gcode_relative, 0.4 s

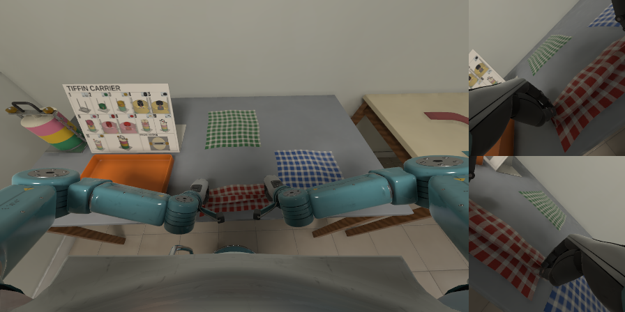R 341 -123 51, 0 0 -100, 100 4 0, 0, tips 14 43 122, 17 56 124, 4 54 123. L 328 108 51, 0 -1 -100, -100 -4 0, 0, tips 21 -47 122, 21 -58 126, 5 -45 121. Base. Head 0 55. Camera 127 0 611, 57 0 -82, 0 -100 0

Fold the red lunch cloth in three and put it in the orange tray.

T1 G91 G1 X-18.8 Y-0.9 Z-12.6
T2 G91 G1 X-19.6 Y0.0 Z-13.3
